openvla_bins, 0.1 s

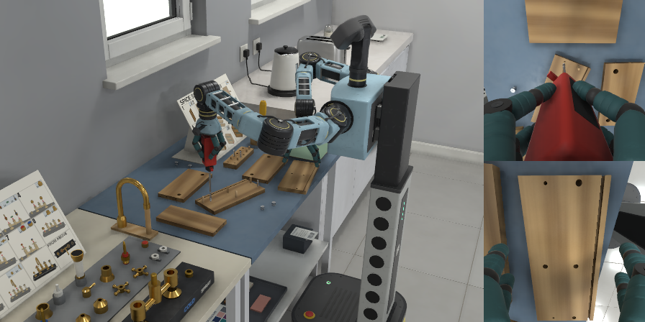R 238 -4 2286, 0 90 43, 95 13 -29, 112, tips 19 -66 131, 19 66 131, -19 66 131, -19 -66 131. L -111 -27 1961, 1 89 45, -89 -20 41, 15, tips 21 16 129, 19 -16 129, -19 -16 129, -19 19 130. Base. Camera 1869, 0 -90 -43

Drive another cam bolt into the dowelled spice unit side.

128 128 128 128 128 128 255 128 128 128 128 128 128 128 128 128 128 128 128 128 132 131 128 128 128 1 128 128 128 128 128 128 128 128 128 128 128 128 128 128 128
